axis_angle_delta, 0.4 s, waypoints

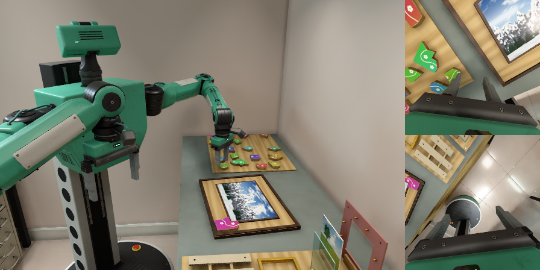R 447 -225 293, 0 -1 -100, 0 -100 1, 110. L 335 415 78, -2 0 -100, -3 -100 0, 51. Base. Camera 981 -581 638, -57 75 -35, 80 60 -1

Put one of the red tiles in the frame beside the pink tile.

right position: 0.0 0.0 0.0
left position: -10.0 12.0 0.0; rotation: -0.01 -0.01 -1.00 18.9
base: 0.0 0.0 0.0
